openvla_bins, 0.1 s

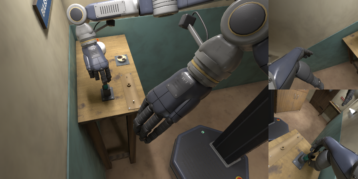R -122 -50 684, 1 62 78, 46 70 -56, 26, tips 15 26 124, 24 67 126, 6 68 125, -10 40 66, -21 39 60. L 61 62 391, 1 62 78, 91 -33 26, 96, tips 15 12 123, 21 -106 124, 4 -106 125, -13 -107 122, -28 -104 102. Base. Camera 619, 0 -62 -78

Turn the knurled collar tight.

128 128 128 128 131 132 47 128 128 128 128 128 128 128 128 128 128 128 128 128 128 128 128 128 128 128 128 128 255 128 128 128 128 128 128 128 128 128 128 128 128 128 128 128 128 128 128
